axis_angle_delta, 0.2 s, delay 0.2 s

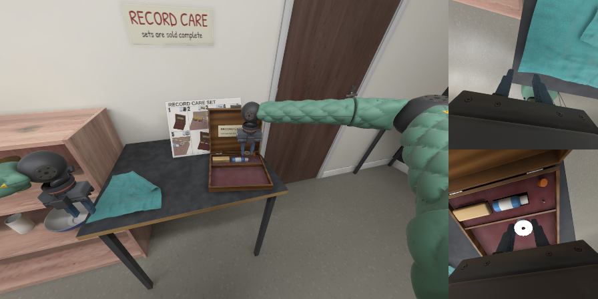R 735 -237 100, 0 1 -100, -12 -99 -1, 34. L 544 417 56, 0 0 -100, 8 -100 0, 40. Base. Camera 148 -14 534, 82 -15 -56, -18 -98 0

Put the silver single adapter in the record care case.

right position: 1.4 -5.7 -3.1; rotation: -0.11 0.20 -0.97 0.5; gripper: 3.0
left position: 0.0 0.0 0.0
base: 0.0 0.0 0.0
